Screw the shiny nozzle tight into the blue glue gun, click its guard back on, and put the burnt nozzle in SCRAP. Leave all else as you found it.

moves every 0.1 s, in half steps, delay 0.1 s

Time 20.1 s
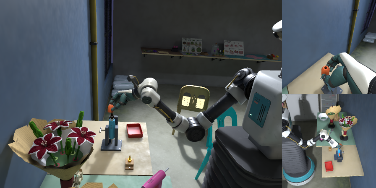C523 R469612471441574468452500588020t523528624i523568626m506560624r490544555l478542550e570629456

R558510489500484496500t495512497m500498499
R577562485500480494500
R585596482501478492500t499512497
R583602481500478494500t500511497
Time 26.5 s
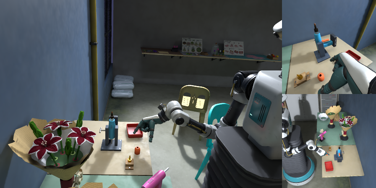C523 R509651467463579451426507567064t516491624i515598626m507543573r490540565l478539559e618646475

R472462506500510504500t500509502i500496501m500500499r500500499l501500499
R466464504500510506500t500505500i500496500m501500500r500500501l501499500
R464464503497510507500i500499499
R464464505498510506500t500501499i500501499m500500501r500500501
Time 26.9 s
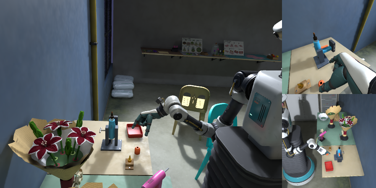C523 R504643469458577453430505571054t515499625i515593626m506543573r490540566l479539559e611646473

R464464505498512506500t500502499i500498499
R464462505498512506500t500504500i500496500
R464464505500512506500t500504500i500496500
R464464503500510506500t500505500i500495500
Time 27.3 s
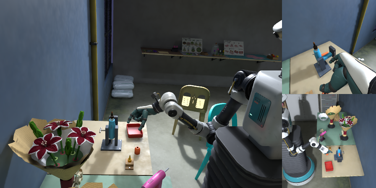C523 R496637471452575455435504576051t515501624i515592625m506543574r490540566l479539560e602645470

R466464504499510508500
R465462506497510507500t500504500i500496500
R465464506498512506500t500505500i500495500
R464462505498512506500i500495500
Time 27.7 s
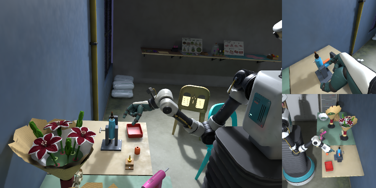C523 R489630472445572458440502580044t515506624i515586625m506543574r490540566l479539560e594643468

R464464503500512506500t500504500i500495500
R466464504500510506500t500509500i500495500
R466466504497510507500t500504500i500495500
R466470504497510507500t500508500i500495500
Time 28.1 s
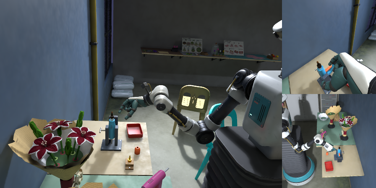C523 R481624473440570461447501585033t515514624i515580625m506543574r490540566l479539560e586640465

R465484497498510506500t500503500i500495500
R464498492t500503500i500495500
R467518487501504503500t500503500i500495500
R472528484t500504500i500495500
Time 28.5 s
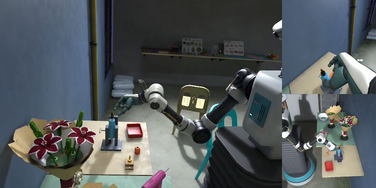C523 R473622473436567464451500587026t515518624i515574626m506543574r490540566l479539560e582637461

R478530485t500504500
R485520488t500501500i500499500
R494508493t500505499i500494499m500500499r500500499l500501499
Rt500502500i499500500m500501500r500501500l500501500
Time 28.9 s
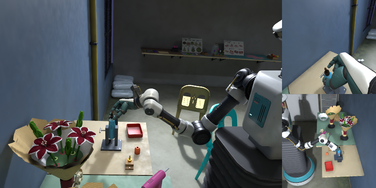C523 R469628471435567464452500588020t515521624i516570626m506543574r490540566l479539560e582637458

R503496499t500504499i500496499
Rt499500500i500502500m500500501r500500501
hold
Rt500499501l500499500
hold
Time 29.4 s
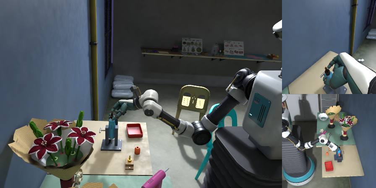C523 R469628471435567464452500588017t515524625i515569625m506543575r490540567l478539560e582638458

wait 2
R505496498t500507499i500496500
R505494498500498500500
Rt500506500
R503496499500496500500t500503500i500496500
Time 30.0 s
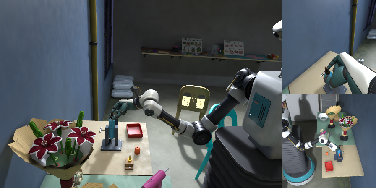C523 R469628471435567464451500587009t515530624i516566625m506543574r490540567l478539560e582638459

R502496501500494500500t500503500i500496500
R502496501500490500500t500504500i500496500
R499496502500482500500i499500500
R499498502500470500500t501511496i502489496m500500499r500500498l500501499
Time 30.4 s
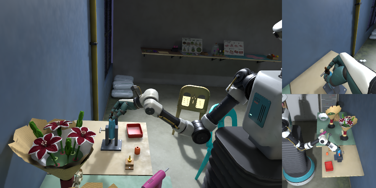C523 R469627471438567459445500584006t515532625i515563626m506543574r490540567l478539560e582638462

R499498504500458500500t502524490i504476490m500500497r500500497l501500497
R499496504500452500500t504534483i507467483r500500497l501501497
R498496506500446500500i506468484m500500497r500500497
R497496503500442500500m500500497r500500497l501500498
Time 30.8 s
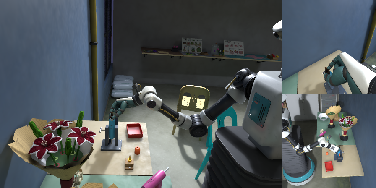C523 R469628471453567443422500563004t517533624i516560624m506544572r490540563l479540557e582635478

R497494503500444500500i506470485m500500497r500500497l500500498
R497494501498448499500t501534483m500500497r500500497l500500498
R498494499498458499500
R500492500500470500500m500500497r500501497l500501498
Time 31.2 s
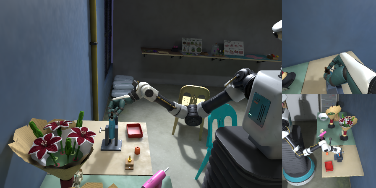C523 R469628471476567430406500533003t517533624i516560624m507544568r490540560l479540554e579628490

R503494499499484502500
R503494499t502533484i506469485m500500497r500501498l500501498
R503494499500498500500
Ri506468484m500501497r500501499l500501498
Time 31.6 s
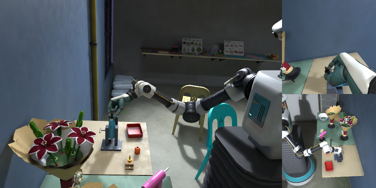C523 R469628471481567428403500526003t516534624i516561625m507544565r490541558l478541552e578626492

hold
hold
R499494497512480498500t502528487i505472487r499501499
R495492496527458498500t502524490i504476490
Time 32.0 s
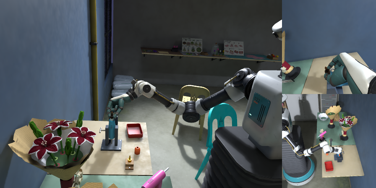C523 R469628471484568429403500522004t516534624i516561625m507545563r490542557l478542551e576625492

R494490493541436499500t501521491i504478491r499501499
R493490491551422503500t501520492i504480492
R494488487555414509500t500519493i503481493
R497488486554412517500t500518494i500482494
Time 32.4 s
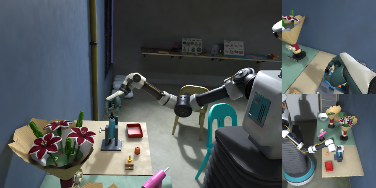C523 R468627471512587453404500474004t515533624i518561625m507545563r489543556l478542551e559611485

R501490486550412526500t501517494i501483494
R505490487546412531500i502484494
R509492488539412537500t502517494i502485494
R510492491530414538500t502513496i502489496
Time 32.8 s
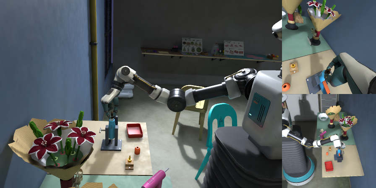C523 R468627471511599490435500424005t514533624i516561625m507545563r489543556l478542551e551602477

R509494495517426528500t501504499i501496499
R506494496506446513500t500499500i500501500
R503494497501470503500t500497500i500503500
Rt500497500
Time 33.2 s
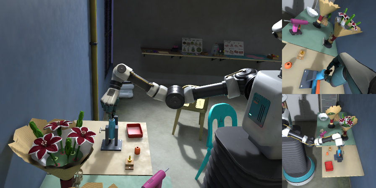C523 R468627470500600500469500405008t515531624i516563625m507545563r489543556l478542551e547595475

hold
hold
Rt500499500m500499504r500498502l500499501
Ri499501500m500499506r500498506l501498505
Rm500500507r500500505l500499504
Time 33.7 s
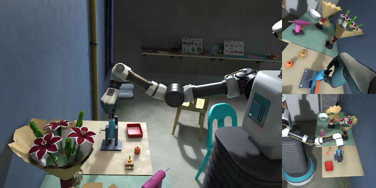C523 R468627470500600500470500405011t514529624i516565625m507544566r490541558l478541552e547595475

R504498500m500498504r500500503l500500504
Rm499500505r500500502l501499504
Rm500499503r500500502l501499504
Rm500500502r500500502l501499503
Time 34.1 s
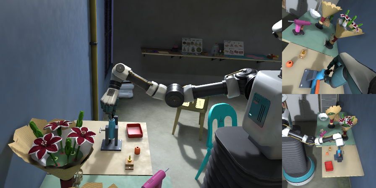C523 R468627471500600500470500405011t514528624i515566625m506543572r490541563l479539558e547595475

Rm500501502r500500502
Rr500500502
R503496499502516501500
R501496498502544501500r500500501
R503496499502576501500r500499501
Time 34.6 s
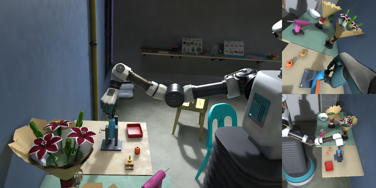C523 R468627471500600500463501407011t514528624i515566625m506544574r490541565l479539559e549599475

R503496499500600500500
R503496497499614502500
R502496494499624502500
R502496494500626500500
